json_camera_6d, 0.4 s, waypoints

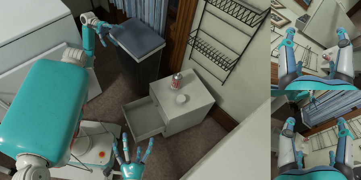R -10 194 675, 0 -81 59, 94 -21 -29, 126, tips 0 -73 123, 72 0 123, 0 72 123, -72 0 123. L -113 -290 998, 75 58 -33, -66 71 -25, 126, tips 0 73 123, 73 0 123, 0 -73 123, -73 0 123. Camera 1369, -5 -53 -85
{"right": {"position": [-0.010, 0.194, 0.675], "rotation": [-0.352, -0.552, -0.756, 0.936, -0.207, -0.285], "gripper": 0.126, "thumb": [0.000, -0.073, 0.123], "index": [0.072, 0.000, 0.123], "middle": [0.000, 0.072, 0.123], "ring": [-0.072, 0.000, 0.123]}, "left": {"position": [-0.113, -0.290, 0.998], "rotation": [-0.089, -0.406, -0.910, -0.659, 0.709, -0.252], "gripper": 0.126, "thumb": [0.000, 0.073, 0.123], "index": [0.073, 0.000, 0.123], "middle": [0.000, -0.073, 0.123], "ring": [-0.073, 0.000, 0.123]}}

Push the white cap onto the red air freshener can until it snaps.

{"right": {"position": [-0.008, 0.190, 0.668], "rotation": [-0.341, -0.550, -0.762, 0.940, -0.200, -0.276], "gripper": 0.126, "thumb": [0.000, -0.073, 0.123], "index": [0.072, 0.000, 0.123], "middle": [0.000, 0.072, 0.123], "ring": [-0.072, 0.000, 0.123]}, "left": {"position": [-0.112, -0.295, 0.989], "rotation": [-0.077, -0.402, -0.912, -0.660, 0.706, -0.256], "gripper": 0.126, "thumb": [0.000, 0.073, 0.123], "index": [0.073, 0.000, 0.123], "middle": [0.000, -0.073, 0.123], "ring": [-0.073, 0.000, 0.123]}}
